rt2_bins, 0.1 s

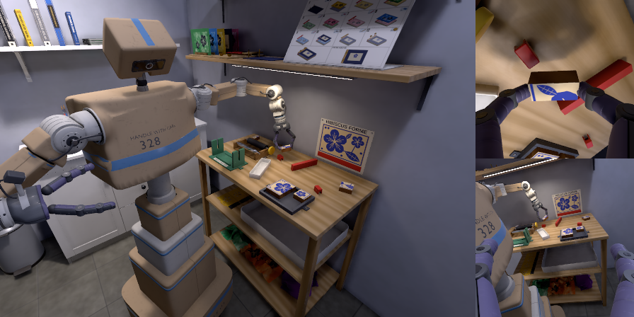R 263 -319 336, 20 98 -7, 95 -21 -24, 126, tips 0 -74 146, 0 74 147. L 324 622 96, 29 2 -96, 82 50 26, 48, tips 0 32 145, 0 -33 146. Base. Camera 787 -484 634, -52 72 -46, 81 58 -1

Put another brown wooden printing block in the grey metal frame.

0 128 128 128 128 128 128 0 128 128 128 128 128 128 131 122 129 130 131 113 188 128 128 128 128 128 128 128 128 128
